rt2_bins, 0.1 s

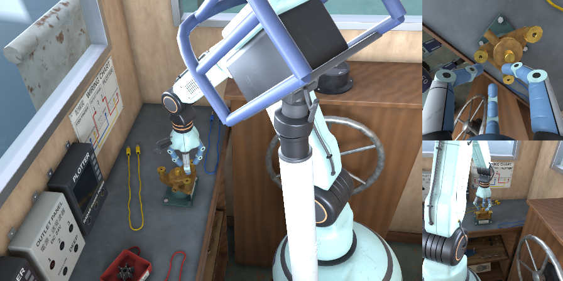R 394 -17 143, 0 1 -100, 62 -79 -1, 37, tips 0 -26 146, 23 13 146, -23 13 146. Base. Camera -201 651 1010, 45 -60 -66, -83 -56 -5

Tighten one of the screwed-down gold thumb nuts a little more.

0 126 134 123 129 128 144 189 128 128 128 128 128 128 128 128 128 128 128 128
